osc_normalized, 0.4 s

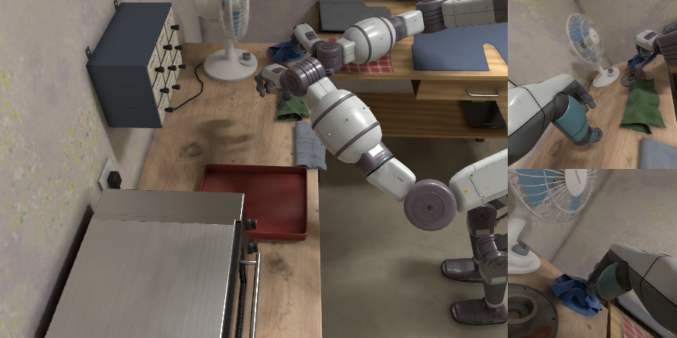R 807 -527 887, 28 -62 -73, 31 -67 68, 0, tips 22 51 153, 30 63 155, 5 61 154. L 867 -111 961, 16 -20 -97, -62 74 -25, 50, tips 21 -23 153, 30 -93 154, 6 -93 154. Base. Camera 791 1004 1855, 9 -67 -74, -100 -9 -4

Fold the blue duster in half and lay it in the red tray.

[-0.033, 0.059, 0.087, 0.083, 0.041, 0.076, 1.00, 0.000, 0.000, 0.000, 0.000, 0.000, 0.000, 0.000, 0.000, 0.000, 0.000, 0.000, 0.000, 0.000, 0.000, 0.000, 0.16, 0.000, 0.000, 0.000, 0.000, 0.000, 0.000, 0.000, 0.000, 0.000, 0.000, 0.000, 0.000]
